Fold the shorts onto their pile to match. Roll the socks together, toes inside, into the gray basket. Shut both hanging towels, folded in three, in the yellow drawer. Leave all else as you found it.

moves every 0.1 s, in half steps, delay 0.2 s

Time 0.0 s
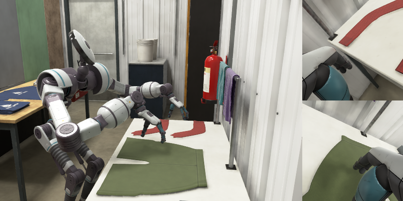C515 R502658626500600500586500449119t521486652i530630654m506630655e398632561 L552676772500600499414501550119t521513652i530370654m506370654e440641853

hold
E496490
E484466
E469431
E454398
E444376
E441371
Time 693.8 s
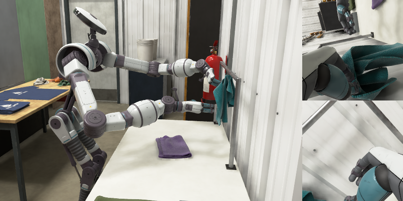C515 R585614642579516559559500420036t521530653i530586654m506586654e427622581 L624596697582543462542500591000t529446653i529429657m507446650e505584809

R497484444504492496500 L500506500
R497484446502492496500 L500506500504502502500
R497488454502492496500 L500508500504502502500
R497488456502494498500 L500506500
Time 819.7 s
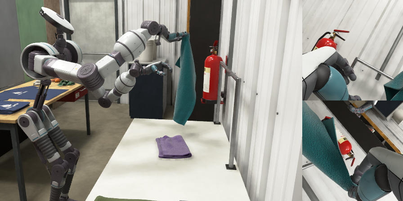C515 R551511682599491509495537593000t519551652i530563655m506563653e419564605 L527575730569527433428539442039t521471653i530412655m506412654e403649807

L491466470492492514500
L493466470492492512500e539478465
L493468470492492512500e544468485
L494472472492492512500e542468483
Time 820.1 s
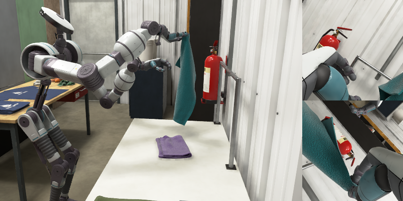C515 R551511682599491509495537593000t519551652i530563655m506563653e419564605 L525568724569529434428527436039t521472653i530412655m506412654e409647796

L494472472492494512500e540466479
L496474472492494512500e542462489
L498474472492494512500e544454501
L500478474494492510500e542454503
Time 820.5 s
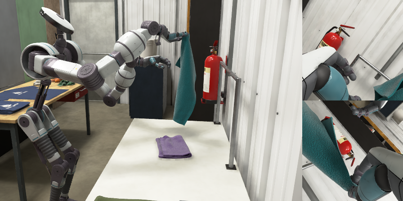C515 R551511682599491509495537593000t519551652i530563655m506563653e419564605 L524562718570530436430517431039t521472653i530412655m506412654e417641791

L502480476494494510500e536464489
L504484478494494508500e530472481
L504484476494494508500e528472480
L504482478496494506500e526468486
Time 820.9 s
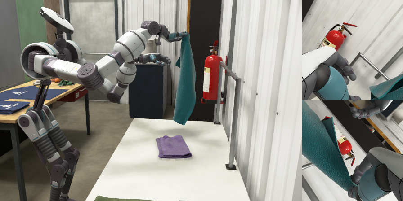C515 R551511682599491509495537593000t519551652i530563655m506563653e419564605 L524558713571532437432509427039t521472653i530412655m506412654e425633790

L504486480496496506500e524468490
L504490484496496506500e522472494
L506490486498496506500e522472498
L506492488498496504500e520472500
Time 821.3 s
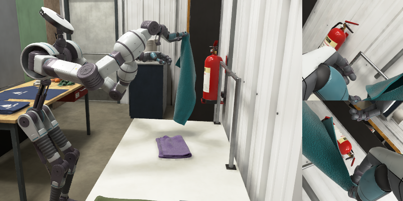C515 R551511682599491509495537593000t519551652i530563655m506563653e419564605 L525555709572533439435503424039t521472653i530412655m506412654e430627787

L506492488498496504500e518476504
L502498492e510486502
hold
hold
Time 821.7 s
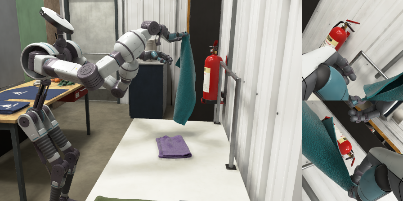C515 R551511682599491509495537593000t519551652i530563655m506563653e419564605 L526554706573534441437500422039t521472653i530412655m506412654e434622787

hold
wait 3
L504500492t500503500i500498500m500498500e506490504
L510498486500498500500i500497500m500497500e512482506
L514498480t500503500e516474504
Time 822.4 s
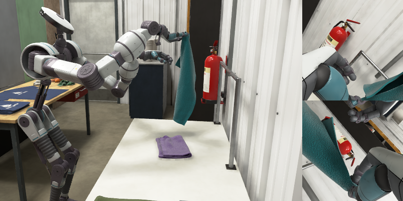C515 R551511682599491509495537593000t519551652i530563655m506563653e419564605 L526554706573534441437500422039t521472653i530412655m506412654e435621787

L516500478500498500500e516476500
L518500476500498500500e516478492
L520500476500496500500e518474496
L522498478e518468500
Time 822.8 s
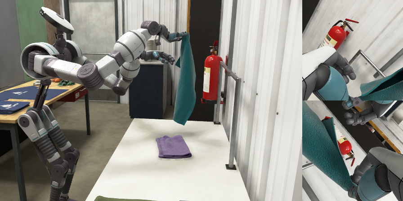C515 R551511682599491509495537593000t519551652i530563655m506563653e419564605 L529553702574534442438500422045t521475653i530409655m506409654e437616788

L524496484e516468504
L526500488e510480500
L526502492500500500500e508488496
L526504492e506492492
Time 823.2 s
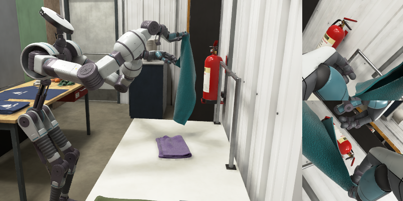C515 R551511682599491509495537593000t519551652i530563655m506563653e419564605 L534553698575534443439500421045t521475653i530409655m506409654e441611787

L526502494e504492492
L524502494e504494492
L522502496e504494494
L520504496e502496496
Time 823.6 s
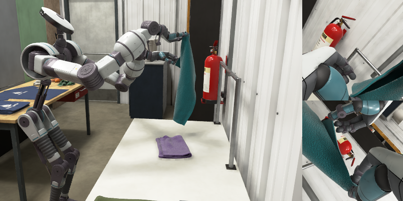C515 R552511682599491509495537593000t519551652i530563655m506563653e419564605 L539554696575534443439500421045t521475653i530409655m506409654e442609786

L520502498
L516502498
L512506498
L508500498
